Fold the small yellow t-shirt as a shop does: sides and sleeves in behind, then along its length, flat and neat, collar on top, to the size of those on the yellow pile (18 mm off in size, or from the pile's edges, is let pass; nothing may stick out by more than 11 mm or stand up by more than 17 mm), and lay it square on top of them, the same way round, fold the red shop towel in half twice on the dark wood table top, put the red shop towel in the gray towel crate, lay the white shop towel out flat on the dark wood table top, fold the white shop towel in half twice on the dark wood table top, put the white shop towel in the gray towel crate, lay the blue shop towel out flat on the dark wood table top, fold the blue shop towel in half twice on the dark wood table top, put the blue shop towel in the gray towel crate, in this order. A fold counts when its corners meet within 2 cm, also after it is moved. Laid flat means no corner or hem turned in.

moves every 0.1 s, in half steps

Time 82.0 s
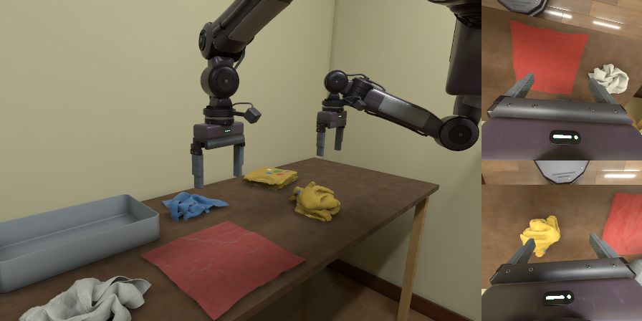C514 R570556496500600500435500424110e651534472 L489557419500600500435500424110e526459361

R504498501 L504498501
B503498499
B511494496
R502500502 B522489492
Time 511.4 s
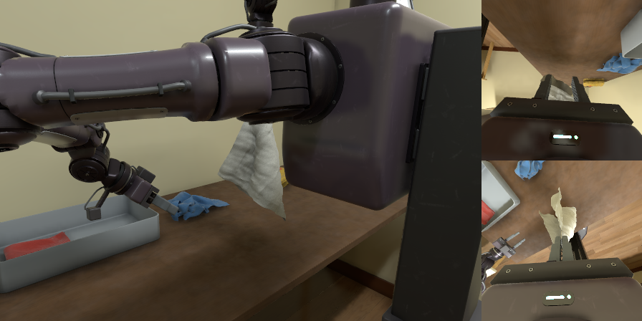C514 R511505473499600496595502530002e590436470 L459576426559564549436500577040e442506322

R504500501509474508500
R504500503509472506500e512496490
R504500503509472506500
R504500499509474506500e511504506
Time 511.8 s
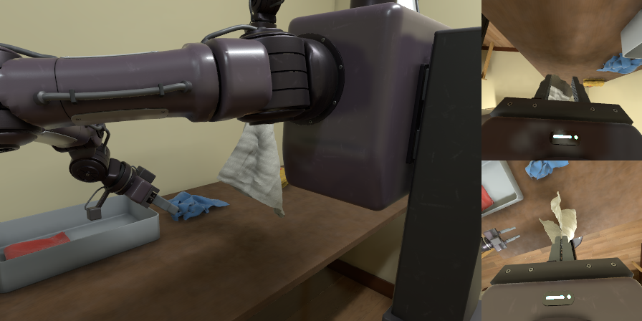C514 R511506473494600503586504552002e593435468 L459576426559564549436500577040e442506322

R504500499509474508500
R504500501509474508500e511508514
R506500501509474508500
R506500501509472506500e511510514
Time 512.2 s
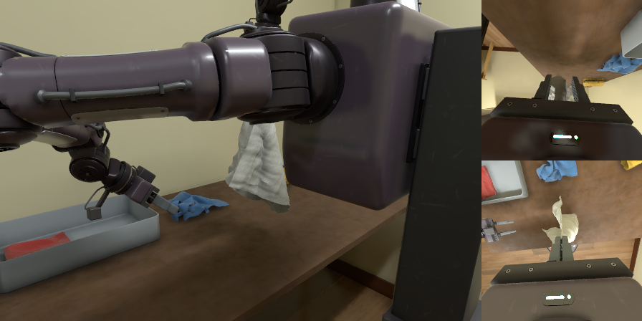C514 R511506473488599508573504568002e597437471 L459576426559564549436500577040e442506322

R504500501509472506500e509514518
R504502501509474506500
R506502501509474506500
R506500499509474508500
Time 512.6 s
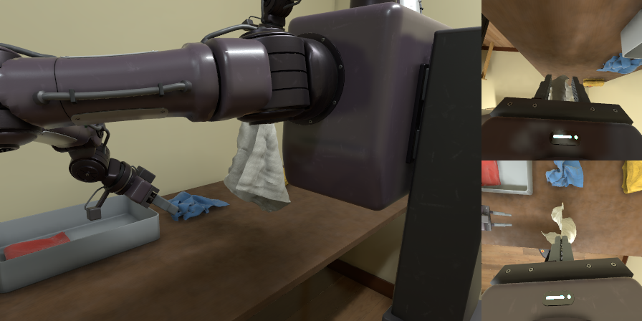C514 R512506473481598512558501581002e601439474 L459576426559564549436500577040e442506322

R506498499507478507500
R506498501505484505500e506510513
hold
hold
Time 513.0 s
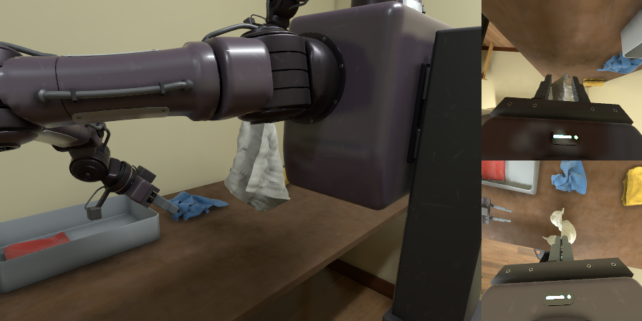C514 R512506474477597513550500587002e604441476 L459576426559564549436500577040e442506322

R502500498
hold
hold
hold
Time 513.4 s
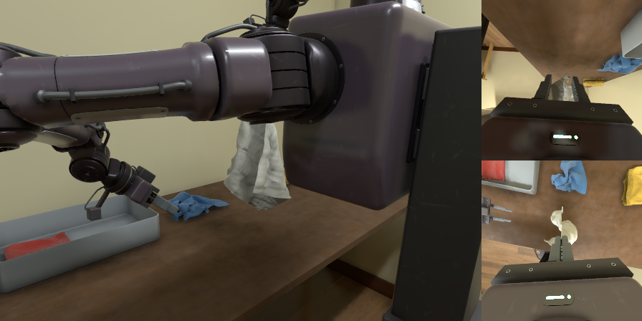C514 R512506473477597513550500587002e604441476 L459576426559564549436500577040e442506322

hold
hold
hold
hold
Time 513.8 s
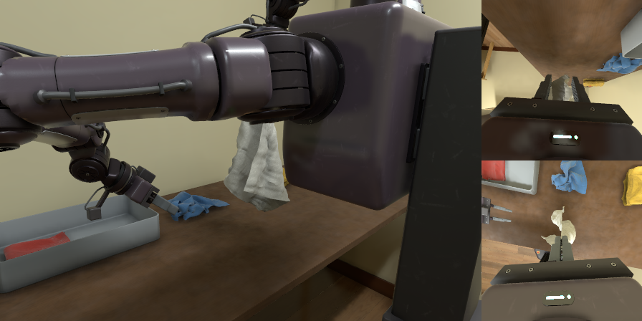C514 R512506474477597513550500587002e604441476 L459576426559564549436500577040e442506322

hold
hold
hold
hold
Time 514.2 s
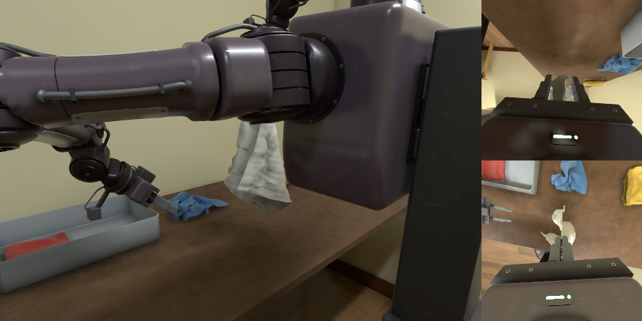C514 R512506474477597513550500587002e604441476 L459576426559564549436500577040e442506322

hold
hold
hold
hold
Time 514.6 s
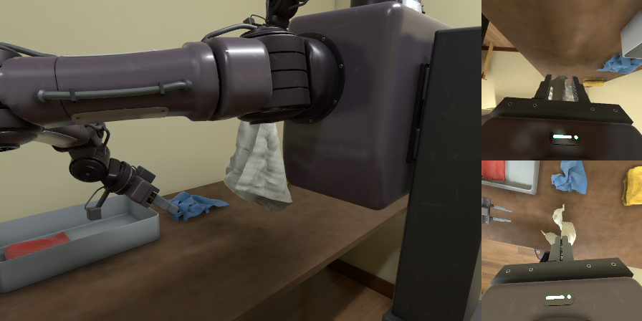C514 R512506474477597513550500587002e604441476 L459576426559564549436500577040e442506322

hold
hold
hold
hold
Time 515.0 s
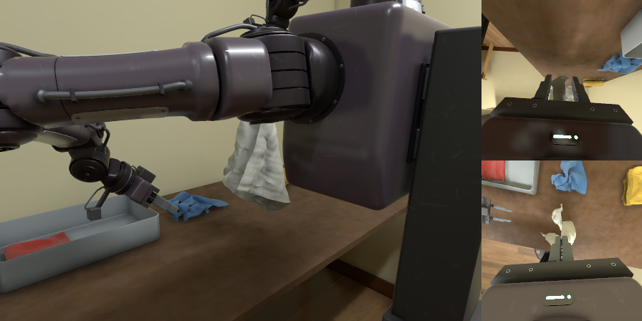C514 R512506474477597513550500587002e604441476 L459576426559564549436500577040e442506322

hold
hold
hold
hold
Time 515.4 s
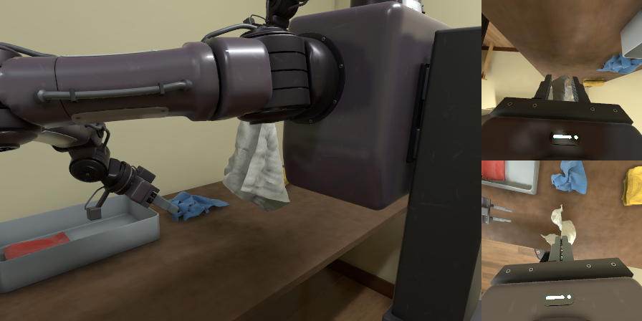C514 R512506474477597513550500587002e604441476 L459576426559564549436500577040e442506322

hold
hold
hold
hold
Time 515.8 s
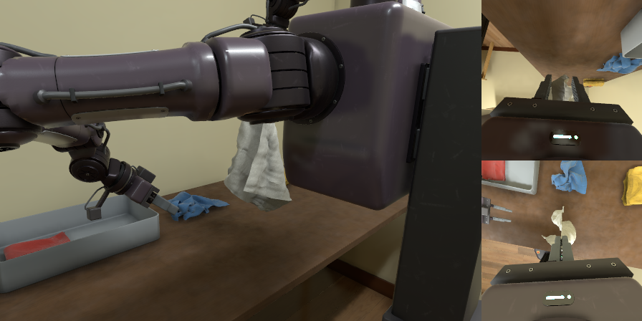C514 R512506474477597513550500587002e604441476 L459576426559564549436500577040e442506322

hold
hold
hold
hold
L519496508503504496500
